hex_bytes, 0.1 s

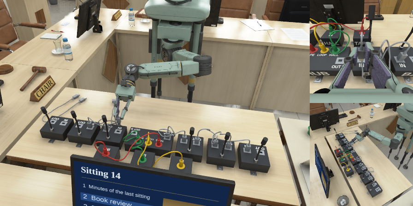R -147 712 866, -17 36 -92, -98 1 19, 17. Base. Camera 827, 1 60 80, 100 -1 0

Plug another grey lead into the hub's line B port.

7D87FE8548028447F2FFA800800800
